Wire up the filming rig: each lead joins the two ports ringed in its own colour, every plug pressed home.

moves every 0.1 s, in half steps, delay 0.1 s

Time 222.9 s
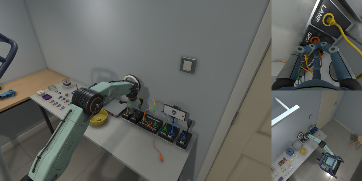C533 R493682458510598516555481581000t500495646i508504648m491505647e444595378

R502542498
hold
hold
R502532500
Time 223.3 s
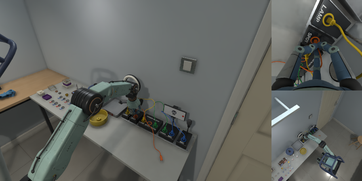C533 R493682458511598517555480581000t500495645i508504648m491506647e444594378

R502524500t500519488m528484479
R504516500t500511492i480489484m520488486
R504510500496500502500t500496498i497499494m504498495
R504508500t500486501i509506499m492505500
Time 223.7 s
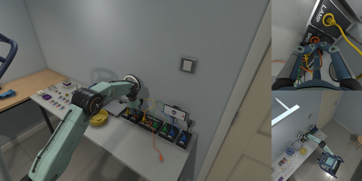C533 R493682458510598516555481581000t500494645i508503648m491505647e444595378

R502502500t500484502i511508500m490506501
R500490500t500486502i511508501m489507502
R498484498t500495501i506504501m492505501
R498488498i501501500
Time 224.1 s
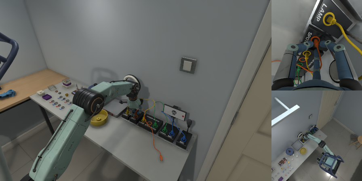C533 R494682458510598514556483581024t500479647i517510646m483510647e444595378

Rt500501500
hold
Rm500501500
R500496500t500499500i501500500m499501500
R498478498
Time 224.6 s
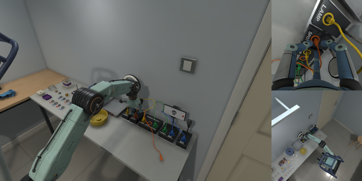C533 R493681458510598514556483581029t500478647i519511646m479512647e444594377

R497458490m500501500
R503442470
R516436448498500500500m501500500
R533458423488492497500m502499500
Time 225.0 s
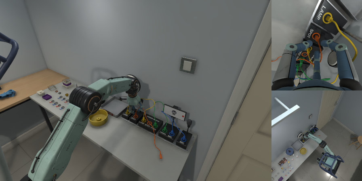C533 R494673455510598514556482581030t500477647i519511647m479513647e442590374

R545490411477482493500m502498500
R546510415467470492500
R543518424459462491500
R540520432455458491500
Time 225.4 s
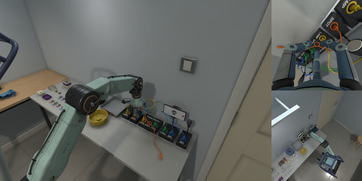C533 R502668437513599502544493590029t500477647i520511647m480512647e443585368

R535518440453458493500
R533518443450460496500
R532518445450462500500
R533520443447464502500
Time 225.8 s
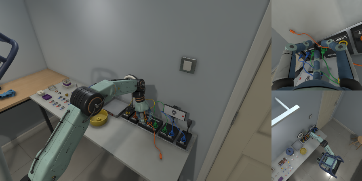C533 R511672420522593470511528595029t500477647i520511647m481511647e447592373

R533522441445466504500
R535522440445470508500
R538526436445476510500
R538532436450482510500
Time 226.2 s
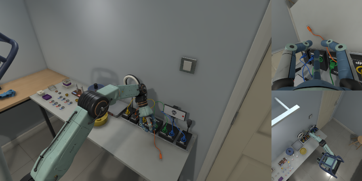C533 R519676406528576442487563577029t500477647i520511647m481511647e452601378

R533538441458488511500
R523538454473494507500
R513532473
R503518488
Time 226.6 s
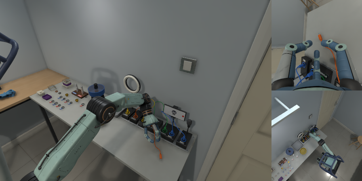C533 R525683395528562427477579557029t500477647i520511647m481511647e456609379

R500506498
hold
hold
R508504487
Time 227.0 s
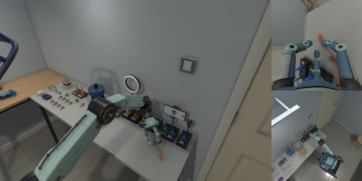C533 R525684394528562426478579557029t500477647i520511647m481511647e457609379

R513510471
R519520460
R519532456
R516542466
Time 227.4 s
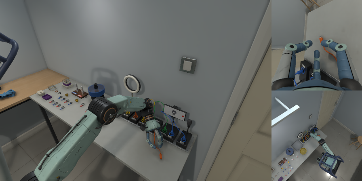C533 R528687389529562427478579557029t500477647i520511647m481511647e458608377

R511548477
R505542489
R503530494
R500516498
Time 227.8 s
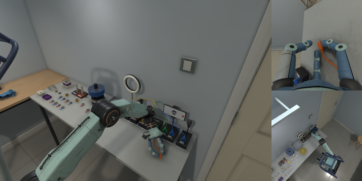C533 R530696383528562426478579557029t500477647i520511647m481511647e461610377

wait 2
Ri500503501m500503500
hold
R498496502i500504501
R498494502m499504501
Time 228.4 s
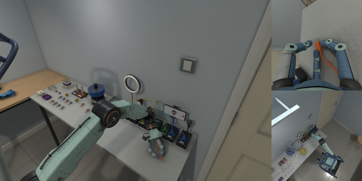C533 R530698383529562427478579557027t500477647i519509646m481510646e461611377

R498506502i501503501m499502501
R498518502t500505500i496497500m503498500
R500520500m504498500
R502518498t500505500i496501501m505501501
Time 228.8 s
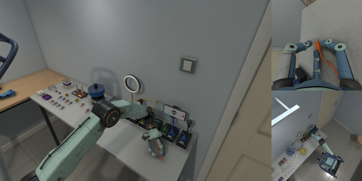C533 R530698384529562427478579558025t500478647i518508646m480508646e461612377

R502514496t500505500i496502501m505503501
R500514496t500505500i496503502m504504502
Rt500505500i495504502m505504502
Rt500505500i500507502m500507502
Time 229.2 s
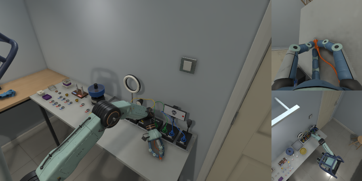C533 R530699384529562427478579558012t500485647i514501645m485501645e461612378

Rt500504498i495504499m506504499
Rt500510494i487500494m513500494
Rt500515491i480496489m520496489
Ri479495489m520496489
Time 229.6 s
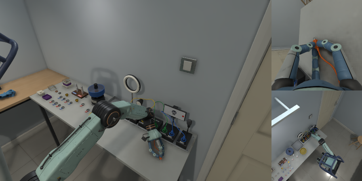C533 R530700383529561427478579557009t500488646i513500645m486501645e461613378

R502506498i480496489
hold
Rt500511494
hold
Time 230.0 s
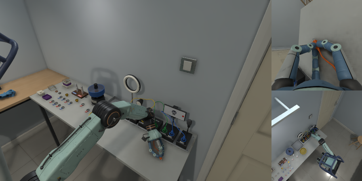C533 R530700383528561426478579557006t500490645i512500645m488500644e462613378

hold
R502502498t500506497i490498495m510498495
Rt500501500i499500500m501500500
R500500500t500498500i502501500m498501500
R500498500t500496500i503502500m496502500
Rt500493500i504505500m496505500
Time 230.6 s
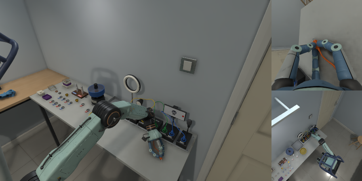C533 R530699383528561426478579557009t500489645i514501645m486501645e461612377

Rt500492501i504507501m495507501
Ri504507502m495507502
Ri504508503m495508503
R500502500i504509503m496509504
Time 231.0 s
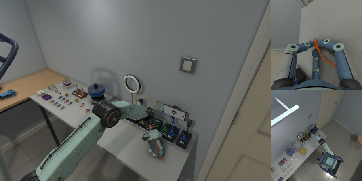C533 R530699383529562427478579557019t500481646i516504644m483504644e461612377

R499498494i505510503m495510503
R499496490i505511503m495510503
R499504492i505510503m496510503
R501514494t500504500i499503502m502503502
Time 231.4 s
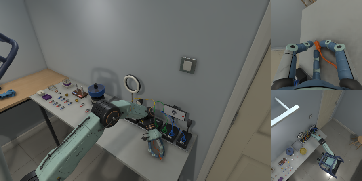C533 R530698382529562427478579558024t500480646i517510646m481510646e461610377

R500518496i498499501m503500501
R500520496t500504500i497499501m504500500
R503518494t500504500i497501501m505501500
Rt500504500i497502501m505503501
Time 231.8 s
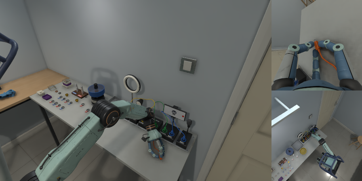C533 R529699382529562427478579558016t500484646i514504645m483504645e461611377

R500512496t500504500i499505502m502505502
Rt500504500i501507502m499507502
Rt500505497i494503498m507503498
Rt500510494i486498494m514499494
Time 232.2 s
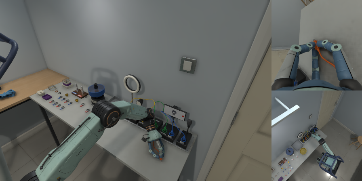C533 R530699382529562427478579558010t500487647i512501645m486501645e461611377

R500508496t500514491i480495489m521495489
Rt500513493
R500502498i482496490m519496490
R500500498t500511494
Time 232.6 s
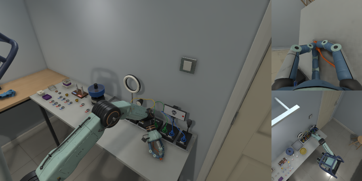C533 R530700382529561427478579557006t500491644i511501644m487501644e461611377

R500496498
R500490498t500509495i481494489
R502480498
R500472500t500507496i480494488m519495489
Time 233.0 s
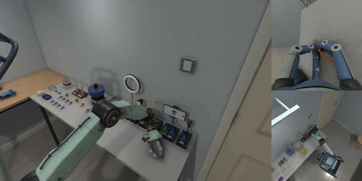C533 R530698382529562427478579557004t500493643i511502644m488502644e461611376

R500468500
R500468500m520495489
R500480500t500506497
R500492500
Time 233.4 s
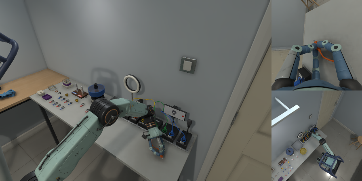C533 R530692382529562427478579558004t500493643i511502644m488502644e460607375

hold
Ri479494487
R500496500m520495488
R500480502i479495487
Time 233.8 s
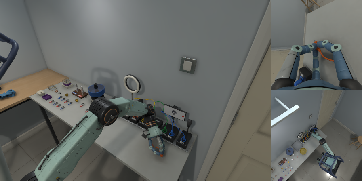C533 R530691382528562427478579557004t500493644i511502644m488502644e460606375

R497460508502500498500
R491448525519502494500t500505497
R485444541540504488500
R480454552552508488500i478495487m521495488
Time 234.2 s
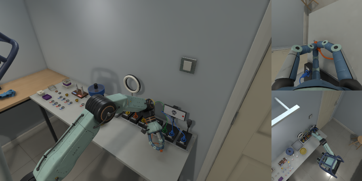C533 R528681387531570436482570569004t500493643i511502644m488502644e455597371

R479466558556510488500t500505498
R481476558558514489500
R481480556559516491500
R482482554557520493500
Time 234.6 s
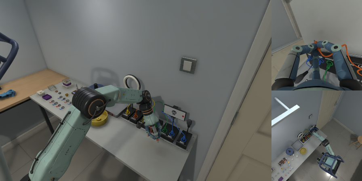C533 R524675400533588467495536593004t500493644i511502645m488503644e448585364

R484482554557522494500
R484484554557524496500i478496487
R482484552557526498500t500504498
R482486554557528498500
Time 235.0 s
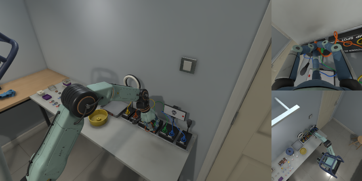C533 R520672412534594496512500599004t500493644i511502645m488503644e444579359

R481488560556530500500
R480492568554530502500
R482498572552528504500t500510494i481493489m519494489
R490518573541524507500
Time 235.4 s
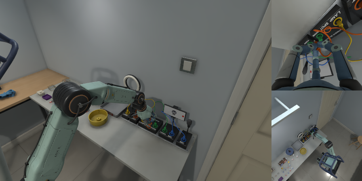C533 R516670426536589526533461586004t500493644i511502645m488503644e440575355

R498536566532518506500
R506542549518508504500
R507534525
R505520511
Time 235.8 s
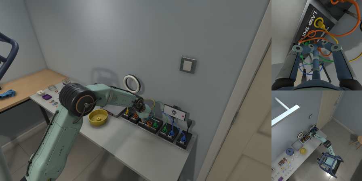C533 R517677439537585539544448573003t500495643i512502645m488503644e442578359

hold
hold
hold
R500512496502500500500
R499524494504500502500
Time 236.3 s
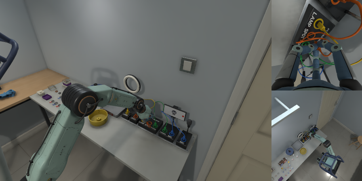C533 R517678440537584539544447573003t500495643i512502645m488503644e444580361

R498526496504500502500
R500522496504502502500
R500516498
R500512500
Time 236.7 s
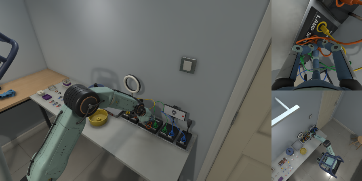C533 R517684439535584541545446571003t500495643i512502645m488503644e445581361

R500510502
R500510500
R500510500
R500512502498498502500
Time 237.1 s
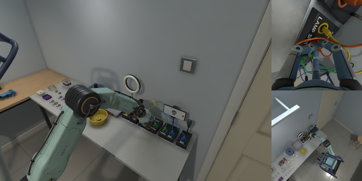C533 R517685439536584542545446571003t500495643i512502645m489504644e445582362

R502512504493498505500
R502510502487500511500
R502510502480500514500
R502510502476500515500
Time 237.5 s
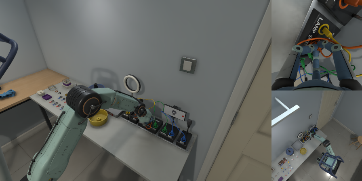C533 R517686439532587538547450573003t500496642i512502645m489504644e446583363

R502510504474500517500t500507496
R504512504474500517500
R504512502476500515500
R502512500481500512500
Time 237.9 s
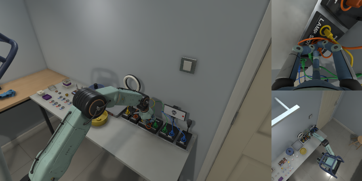C533 R517686439522595522551469580002t500497642i512502645m489504644e450589368

R500512500489500507500
hold
hold
R502512500498500502500
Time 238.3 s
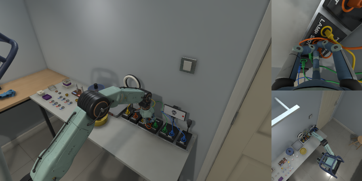C533 R517686439517597515552478582002t500497642i512502645m489504644e452593370

hold
hold
R500512498
hold
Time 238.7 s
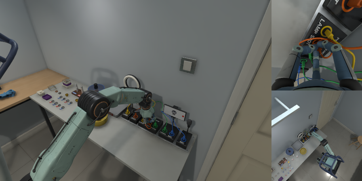C533 R517686439517598515552479583002t500497642i512502645m489504644e452593370

hold
hold
hold
R502506500
R502500500
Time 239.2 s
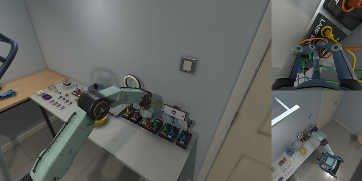C533 R517686439517598515552479583002t500497642i512502645m489504644e452593370

R500496500
R500494500
R500492500
R500492498
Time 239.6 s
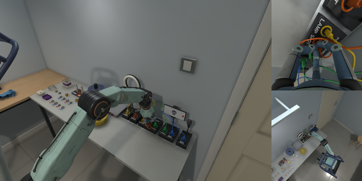C533 R517686439516598514552479583002t500497642i512502645m489503644e452593370

hold
hold
hold
hold
